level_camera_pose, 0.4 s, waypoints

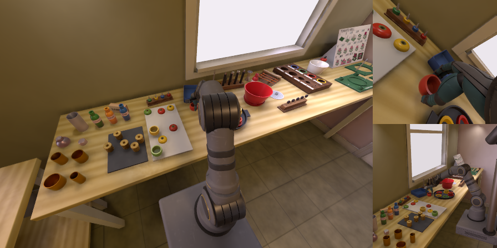R 46 547 615, 0 100 0, -22 0 98, 45, tips 13 10 105, 20 68 105, 6 68 105. Base. Camera 614, 0 76 65, 100 0 0
R511637404500600500478500598045t500500500i500500500m500500500 B500500500

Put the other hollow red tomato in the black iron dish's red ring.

R548637413500600500510500599030t500511499i500495500m500495499
